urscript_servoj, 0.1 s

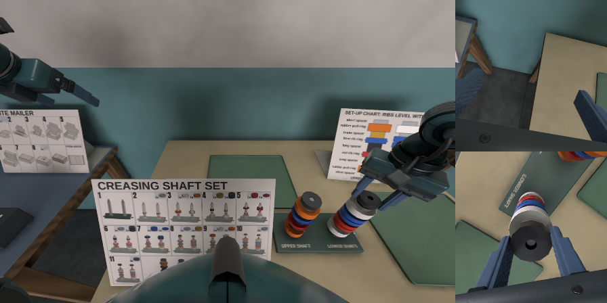R joints 78 86 -70 129 -86 97 -94, 320 -348 1029, 0 0 -100, 68 73 0, 44. L joints 127 78 -102 105 -94 77 28, 502 409 1198, 62 0 -79, 0 -100 0, 110. Torso joints 428. Base. Head 0 41. Camera 113 -1 1364, 75 0 -66, 0 -100 0
servoj([1.3570, 1.5069, -1.2216, 2.2593, -1.4946, 1.6843, -1.6376]) # right
rq_move(153) # right
servoj([2.2086, 1.3566, -1.7821, 1.8341, -1.6384, 1.3453, 0.4818]) # left
rq_move(0) # left
set_torso([0.428])
set_base([0.000, 0.000, 0.0000])
set_head([-0.0007, 0.7215])

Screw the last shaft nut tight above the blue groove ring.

servoj([1.3393, 1.5046, -1.2030, 2.2612, -1.4952, 1.6855, -1.1475]) # right
rq_move(176) # right
servoj([2.2083, 1.3573, -1.7823, 1.8335, -1.6381, 1.3446, 0.4806]) # left
set_base([0.000, 0.000, 0.0001])
